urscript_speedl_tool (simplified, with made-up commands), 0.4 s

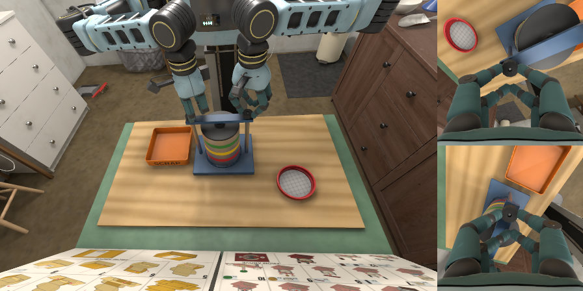R -98 383 395, 0 100 0, -37 0 93, 19, tips 19 -18 131, 19 17 131, -19 6 127, -19 -5 127. L 50 383 399, 0 100 0, -88 0 47, 19, tips 19 17 131, 19 -18 131, -19 -5 127, -19 5 127. Base. Camera 1404, -8 81 59, 100 9 0

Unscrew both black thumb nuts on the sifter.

right: speedl(in_tool([0.017, 0.037, 0.000, -0.01, 0.00, -2.23]), a=5)
right: rq_move(245)
right: set_thumb([0.000, 0.000, 0.000])
right: set_index([0.000, 0.000, 0.000])
right: set_middle([0.000, 0.000, 0.000])
right: set_ring([0.000, 0.000, 0.000])
left: speedl(in_tool([0.016, 0.036, 0.000, 0.00, 0.01, -2.22]), a=5)
left: rq_move(246)
left: set_thumb([0.000, 0.000, 0.000])
left: set_index([0.000, 0.000, 0.000])
left: set_middle([0.000, 0.000, 0.000])
left: set_ring([0.000, 0.000, 0.000])
set_base([0.000, 0.000, 0.000])
